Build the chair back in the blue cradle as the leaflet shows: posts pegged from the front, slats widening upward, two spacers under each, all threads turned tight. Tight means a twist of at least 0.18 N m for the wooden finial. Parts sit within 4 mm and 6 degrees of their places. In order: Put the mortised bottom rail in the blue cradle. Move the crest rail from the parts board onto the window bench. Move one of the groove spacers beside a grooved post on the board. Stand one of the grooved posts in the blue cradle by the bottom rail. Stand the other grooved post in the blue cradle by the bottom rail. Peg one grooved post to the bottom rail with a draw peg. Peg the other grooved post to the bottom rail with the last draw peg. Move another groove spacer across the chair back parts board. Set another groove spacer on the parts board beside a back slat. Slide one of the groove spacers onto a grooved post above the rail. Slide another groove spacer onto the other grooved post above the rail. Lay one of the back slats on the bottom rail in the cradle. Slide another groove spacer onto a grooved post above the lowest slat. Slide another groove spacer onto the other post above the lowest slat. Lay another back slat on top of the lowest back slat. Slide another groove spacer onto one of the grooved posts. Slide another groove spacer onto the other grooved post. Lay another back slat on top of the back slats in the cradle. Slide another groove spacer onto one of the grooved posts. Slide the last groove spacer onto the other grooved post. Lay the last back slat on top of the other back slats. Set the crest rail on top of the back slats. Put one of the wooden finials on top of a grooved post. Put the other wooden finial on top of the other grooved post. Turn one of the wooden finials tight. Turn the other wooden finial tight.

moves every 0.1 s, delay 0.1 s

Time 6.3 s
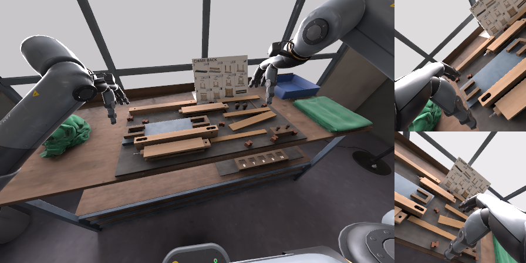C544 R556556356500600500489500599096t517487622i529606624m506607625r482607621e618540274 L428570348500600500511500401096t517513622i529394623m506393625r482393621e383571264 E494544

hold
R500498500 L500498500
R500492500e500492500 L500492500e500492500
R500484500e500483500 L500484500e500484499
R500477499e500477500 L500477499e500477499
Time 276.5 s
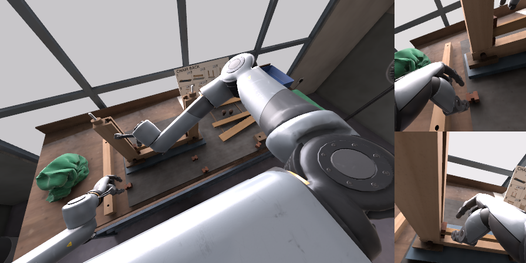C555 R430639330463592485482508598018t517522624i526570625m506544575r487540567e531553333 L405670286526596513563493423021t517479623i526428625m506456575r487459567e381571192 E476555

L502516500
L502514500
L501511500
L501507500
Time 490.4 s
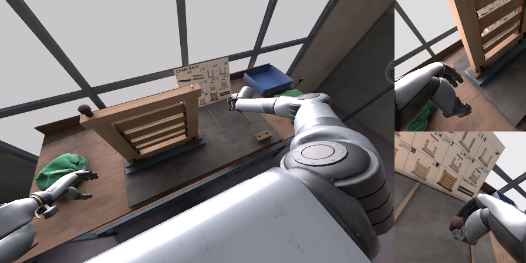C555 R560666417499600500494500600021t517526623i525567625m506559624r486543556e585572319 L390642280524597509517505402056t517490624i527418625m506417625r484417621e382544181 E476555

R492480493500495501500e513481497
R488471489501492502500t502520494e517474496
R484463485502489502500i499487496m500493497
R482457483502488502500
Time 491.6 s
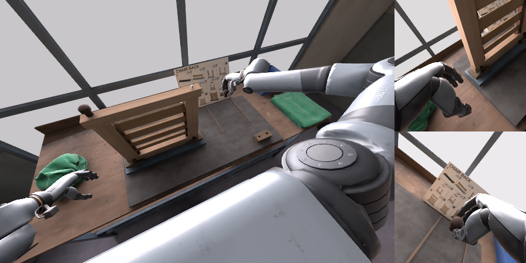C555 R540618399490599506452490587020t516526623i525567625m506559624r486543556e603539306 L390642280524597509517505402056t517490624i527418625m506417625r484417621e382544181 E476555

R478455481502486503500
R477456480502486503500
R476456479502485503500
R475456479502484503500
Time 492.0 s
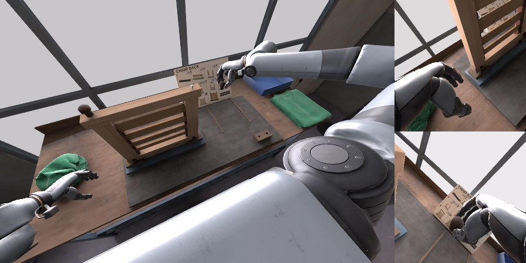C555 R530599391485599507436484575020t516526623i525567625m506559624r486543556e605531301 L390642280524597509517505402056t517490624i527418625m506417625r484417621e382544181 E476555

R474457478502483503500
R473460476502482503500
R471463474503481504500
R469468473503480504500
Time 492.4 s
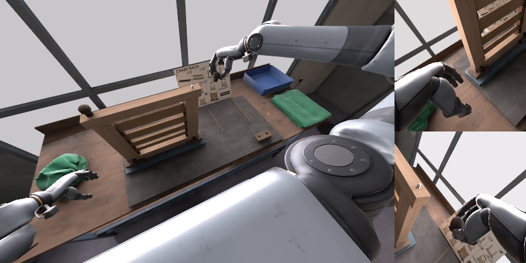C555 R520582381479598507420479557020t516526623i525567625m506559624r486543556e606527298 L390642280524597509517505402056t517490624i527418625m506417625r484417621e382544181 E476555

R467473471503479504500
R465482470504478504500
R466491470504478504500
R472498476503482504500e493501511
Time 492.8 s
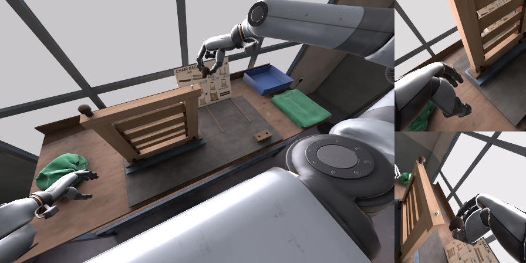C555 R506570369472596505408472529020t516526623i525567625m506559624r486543556e605526299 L390642280524597509517505402056t517490624i527418625m506417625r484417621e382544181 E476555

R481502483502487503500
R490502491501493502500
R497501497
hold
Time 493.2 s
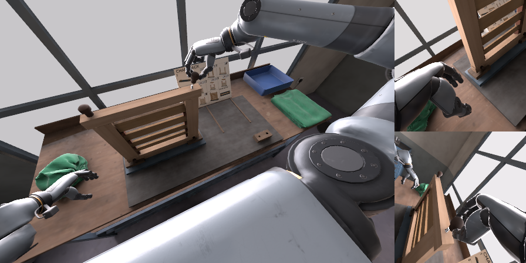C555 R498570360468595503406468509020t516526623i525567625m506559624r486543556e603527302 L390642280524597509517505402056t517490624i527418625m506417625r484417621e382544181 E476555

hold
R500504501497498499500
R499508501495496499500
R499510500496497499500
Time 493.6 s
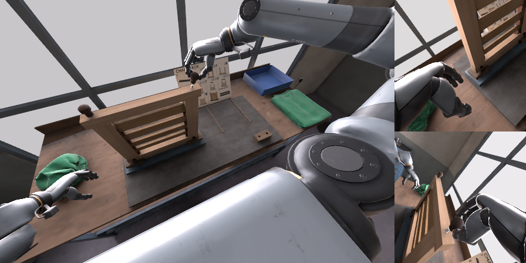C555 R497571361468595501406468509020t516526623i525567625m506559624r486543556e602527303 L390642280524597509517505402056t517490624i527418625m506417625r484417621e382544181 E476555

R499508500
R498504500500500499500t503519494m500494497
R497501500500500497500
R494501500499500492500
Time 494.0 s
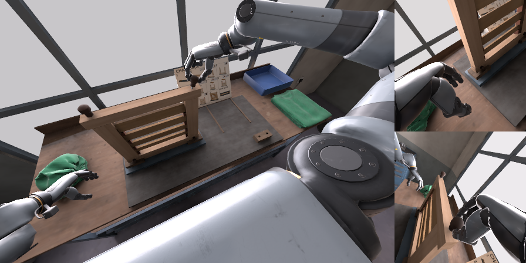C555 R497574361469595497405470507020t516526623i525567625m506559624r486543556e601528305 L390642280524597509517505402056t517490624i527418625m506417625r484417621e382544181 E476555

R491501501499500487500
R491502501498500484500
R493501502498500484500
R496501501499500486500
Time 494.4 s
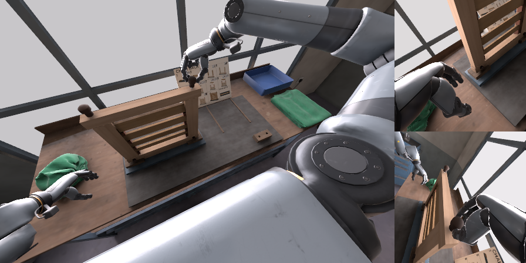C555 R495575361486599495401486507020t517526623i525567625m506559624r486543556e597529311 L390642280524597509517505402056t517490624i527418625m506417625r484417621e382544181 E476555

R498501500500500490500
R500501499500500495500m500495498
hold
hold
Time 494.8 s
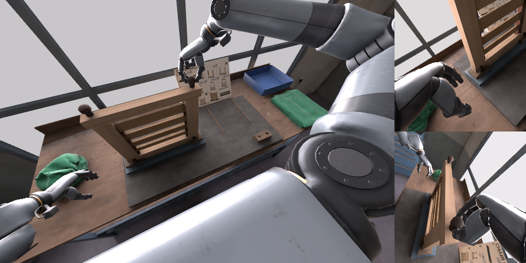C555 R494575361501600493400501508020t517526623i525567625m506559624r486543556e592529316 L390642280524597509517505402056t517490624i527418625m506417625r484417621e382544181 E476555

R501500500501500500500
hold
hold
R500501500
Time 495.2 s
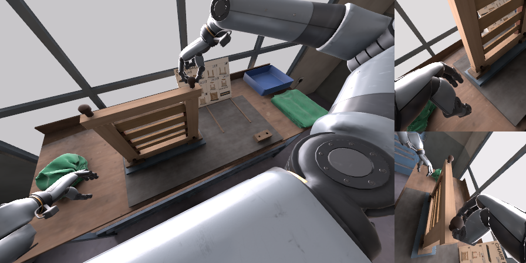C555 R494575361501600494400501508020t517526623i525567625m506559624r486543556e592529315 L390642280524597509517505402056t517490624i527418625m506417625r484417621e382544181 E476555

R501502500500503500500
R502502500501518500500
R503502500501533501500
R503500498502541503500
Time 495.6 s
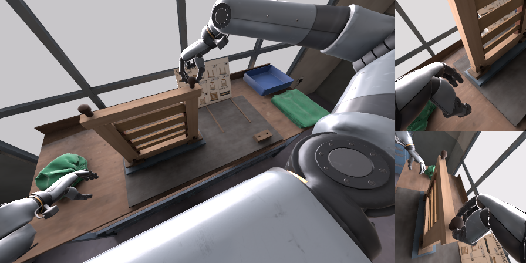C555 R495576361500600495403501525020t517526623i525567624m506559624r486543556e594528313 L390642280524597509517505402056t517490624i527418625m506417625r484417621e382544181 E476555

R503500497503542503500
R502500497503542502500
R501500498503543502500
R501501498503543502500e492501509
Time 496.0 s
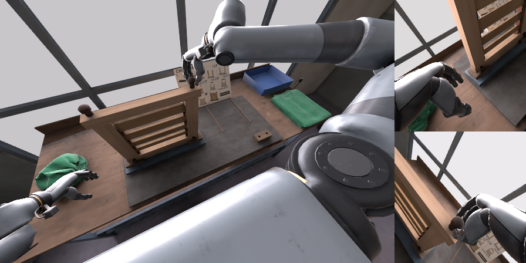C555 R495576360495600500436497576020t516527623i525567625m506559624r486543556e599527308 L390642280524597509517505402056t517490624i527418625m506417625r484417621e382544181 E476555

R500501497503543503500
R500500496503542502500
R499500497502539502500
R499500498502525501500
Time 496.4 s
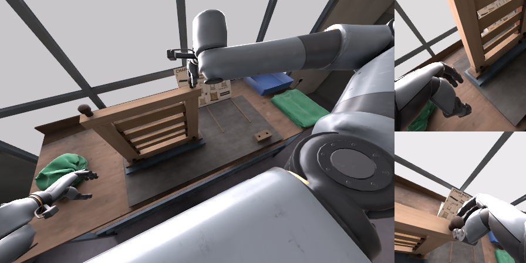C555 R496575360494600507492492599020t516527623i525568625m506560624r486543556e593528314 L390642280524597509517505402056t517490624i527418625m506417625r484417621e382544181 E476555

R499500499501510500500
hold
Rt503518495i499485496
R500500500
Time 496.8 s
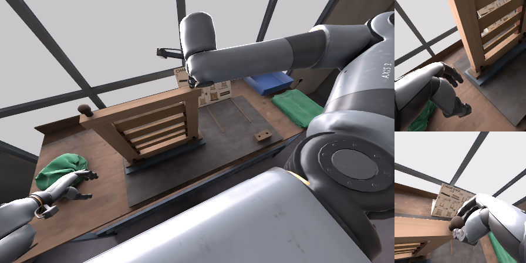C555 R496575359495599509508491599020t516527623i525568625m506560624r486543556e588529319 L390642280524597509517505402056t517490624i527418625m506417625r484417621e382544181 E476555

Rt502514497i499489497m500496499
Rt501505499i500496499m500499500
Rt500499500i500501500m500501500
Rt500499500i500501500
Rt500498500i500502500m500502500
Rt500498500i500502500m500502500
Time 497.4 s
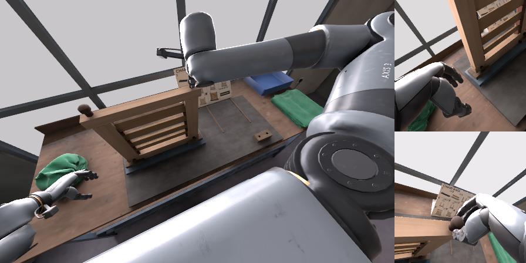C555 R496575359495599509508491599024t516525623i526570625m506561624r486543556e588529319 L390642280524597509517505402056t517490624i527418625m506417625r484417621e382544181 E476555

Rt500494500i501505500m500508500r500499502
Rt501493501i501506500m500513500r500499505
R500500500t501495500i500503499r500499505
Rt501498500r500499505
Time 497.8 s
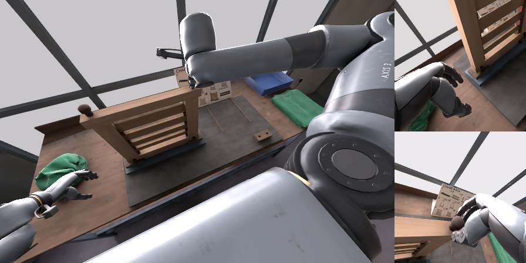C555 R496575359495599509508491599037t516519623i526575625m506571624r487541560e588529319 L390642280524597509517505402056t517490624i527418625m506417625r484417621e382544181 E476555

Rm500502500r500499505
Rr500499505
hold
hold
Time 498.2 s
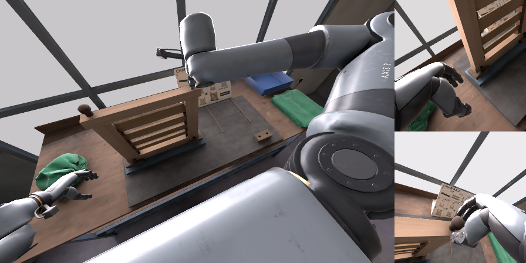C555 R496575359495599509508491599040t517519623i526575624m506575624r487540566e588529319 L390642280524597509517505402056t517490624i527418625m506417625r484417621e382544181 E476555

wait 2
R500499500
R500494500
R500488500
R500482500
R500478499
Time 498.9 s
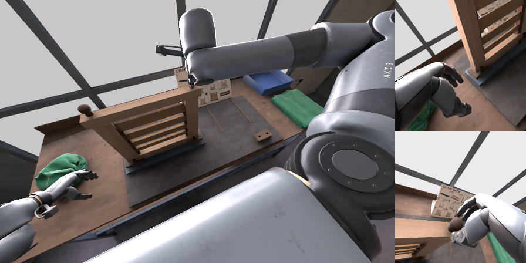C555 R496573359495599509508491599040t517519623i526575624m506575624r487540567e588528318 L390642280524597509517505402056t517490624i527418625m506417625r484417621e382544181 E476555

R500479499
R500484499
R500492500e500493498
Re500496499
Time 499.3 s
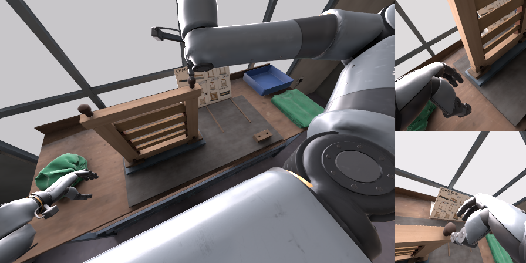C555 R496565359495599510508491599040t517519623i526575624m506575624r487540567e588526318 L390642280524597509517505402056t517490624i527418625m506417625r484417621e382544181 E476555

hold
R500500500
R500499500
R500496500e500496499 L500496500e500496500
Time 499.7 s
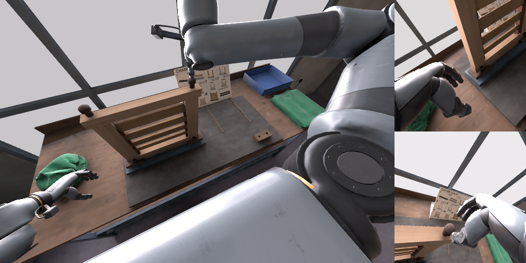C555 R496564359495599509508491599040t517519623i526575624m506575624r487540567e587525318 L390642280524597509517505402056t517490624i527418625m506417625r484417621e382544181 E476555

R500490500e500489499 L500490500e500490500
R500482500e500484500 L501483499e500483500
R501476499e500480500 L500476500e500476500
R501476499e500479500 L500475500e501475500
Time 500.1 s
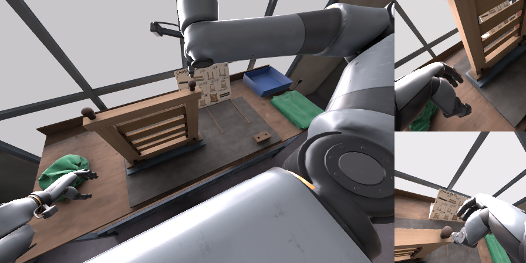C555 R496563359495599510508491599040t517519623i526575624m506575624r487540567e587526317 L390641280524597509517505402056t517490624i527418625m506417625r484417621e382544181 E476555

R500479500e500480500 L500479499e500479500
R500481500e500481500 L500481499e500481500
R500481500e500481500 L500481500e500481500
R500480500e500480500 L500480500e500480500
